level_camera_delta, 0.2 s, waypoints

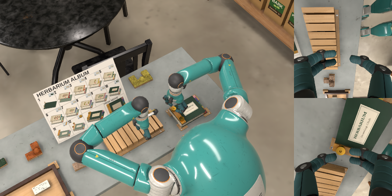R 97 1553 973, 1 100 0, 80 -1 -60, 28, tips 0 -23 129, 12 22 130, -12 22 130. L -62 1466 788, 1 100 0, 48 -1 -88, 30, tips 0 24 130, 12 -23 130, -12 -23 131. Base. Camera 1620, -2 83 56, 100 3 0

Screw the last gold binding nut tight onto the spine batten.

R528499456500446499499t500500500i500500500m500499500 L500500500500500500501t500500500i500500500m500500500 B500500501
